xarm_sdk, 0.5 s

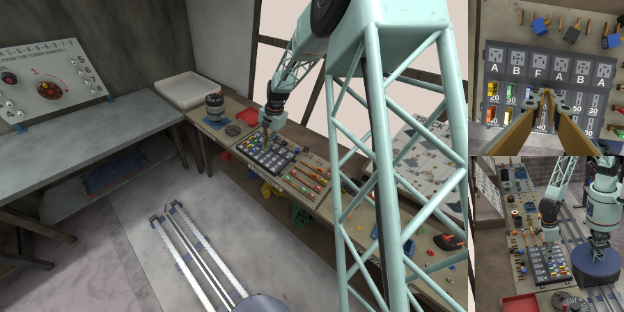R 642 616 44, 0 0 -100, 0 -100 0, 7. Base. Camera 35 266 711, 47 48 -74, 71 -70 0
arm.set_servo_cartesian([641.9, 616.2, 44.4, -180.0, 0.1, -0.3])
arm.set_gripper_position(34)
base.move(0.0, 0.0, 0.0)

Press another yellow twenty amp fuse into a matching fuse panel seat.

arm.set_servo_cartesian([641.8, 616.2, 45.5, -180.1, 0.1, -0.2])
arm.set_gripper_position(108)
base.move(0.1, -0.1, 0.0)
